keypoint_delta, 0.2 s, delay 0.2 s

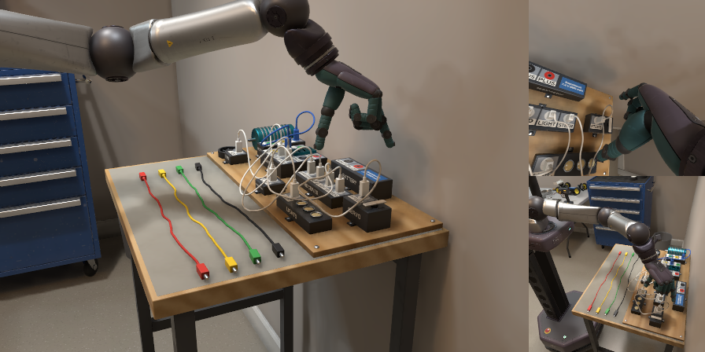R 145 229 788, 1 99 -15, 100 0 3, 72, tips 15 -12 123, 15 106 124, 6 43 75, -10 40 66, -21 39 59. Base. Camera 1190, -1 34 94, 100 2 0

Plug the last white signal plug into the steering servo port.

R495520528552485431499485465t500518502i500488501m500501500r500500500l500500500 B500500500
